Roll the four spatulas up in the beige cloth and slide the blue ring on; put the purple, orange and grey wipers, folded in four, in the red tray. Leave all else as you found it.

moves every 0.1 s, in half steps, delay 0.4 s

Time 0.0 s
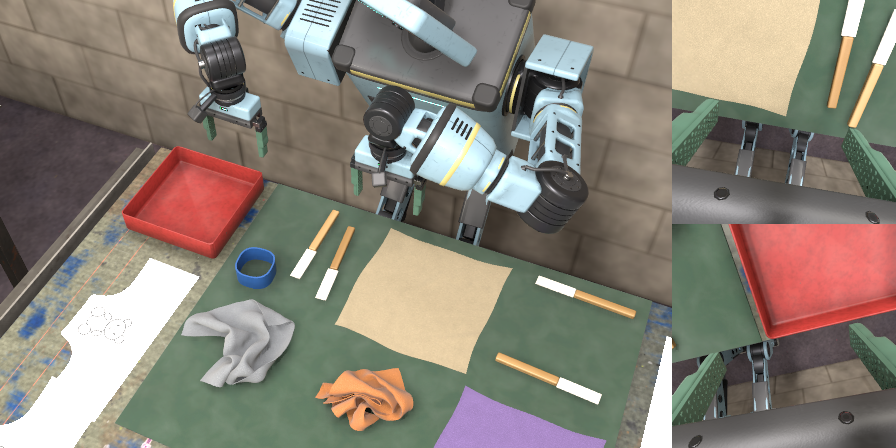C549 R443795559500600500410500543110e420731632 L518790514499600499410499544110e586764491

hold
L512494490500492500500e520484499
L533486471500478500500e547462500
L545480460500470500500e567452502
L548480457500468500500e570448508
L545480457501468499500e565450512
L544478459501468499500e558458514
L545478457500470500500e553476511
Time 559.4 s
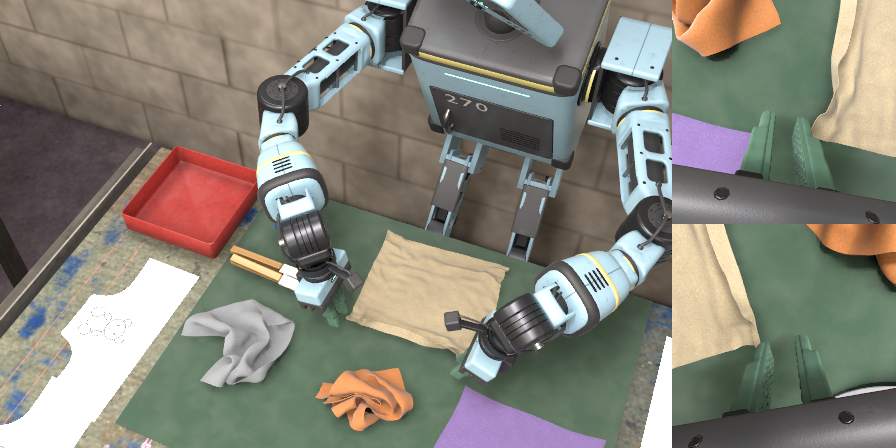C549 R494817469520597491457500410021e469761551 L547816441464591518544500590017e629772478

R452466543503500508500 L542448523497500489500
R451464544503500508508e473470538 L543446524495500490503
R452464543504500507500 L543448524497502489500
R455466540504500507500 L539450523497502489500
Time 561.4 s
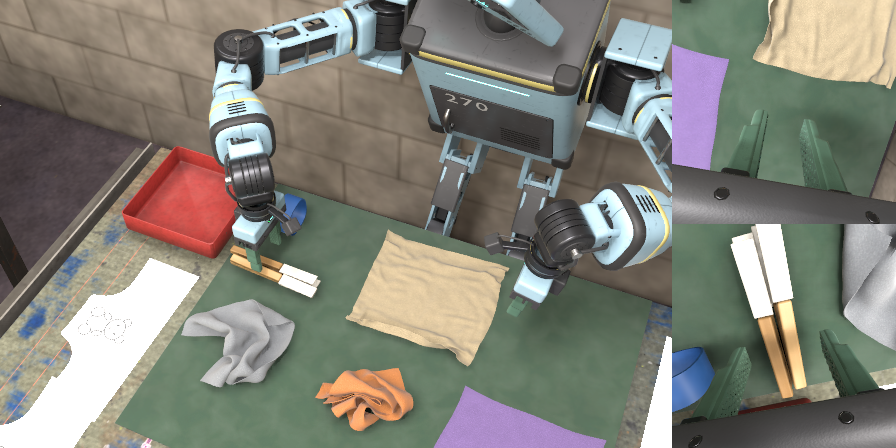C549 R460813501501600500457500410063e447756578 L569788454482598510544500590029e648757478

R488532510500500500493
R485536513
R485532510
R489530506
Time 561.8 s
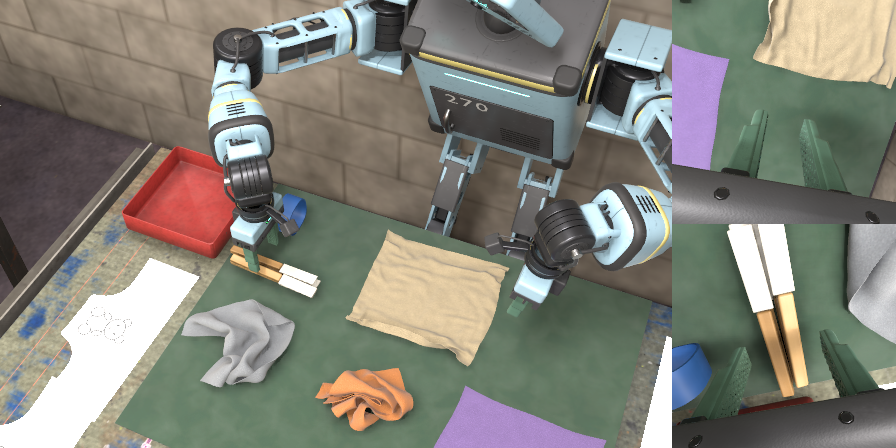C549 R459815503500600501457501410063e447756579 L569788454481598510544500590029e648757478

R496524502500500500497
R500522500
R503518500
R500510500
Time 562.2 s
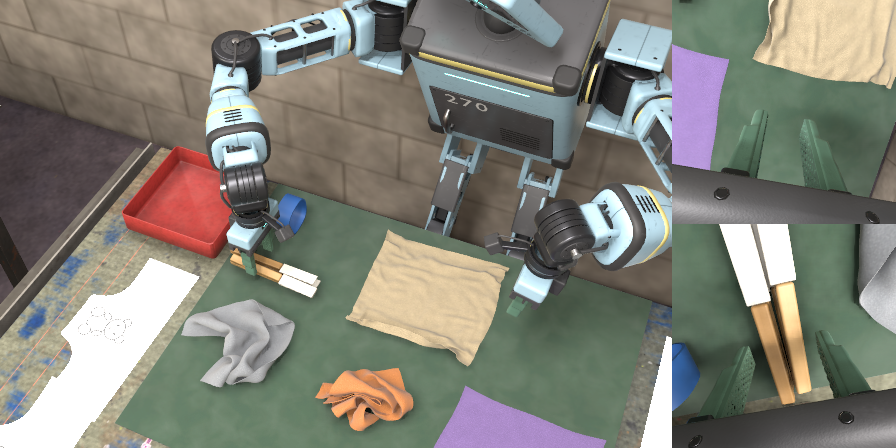C549 R456822505500600501457501410056e446759581 L569788454482598509544500590029e648757478

R500504500
hold
hold
R500500500500500500496
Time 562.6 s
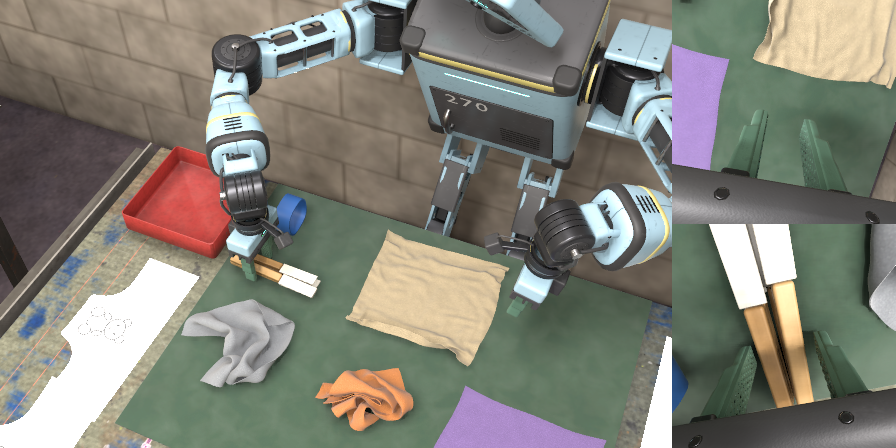C549 R455827505500600501457501410053e446762581 L569789454482598510544500590029e648757478

hold
hold
hold
R500500500500500500496
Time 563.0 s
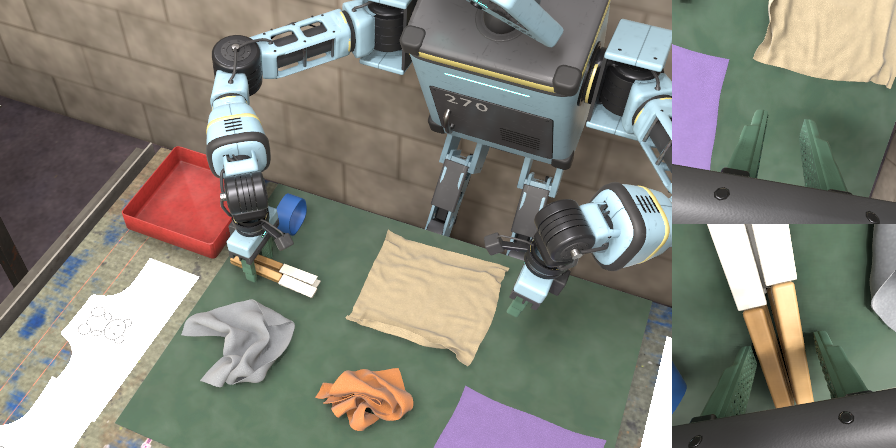C549 R455827505500600501457501410053e446762581 L569789454482598510544500590029e648757478

hold
R500500500500500500496
hold
R500500500500500500496
hold
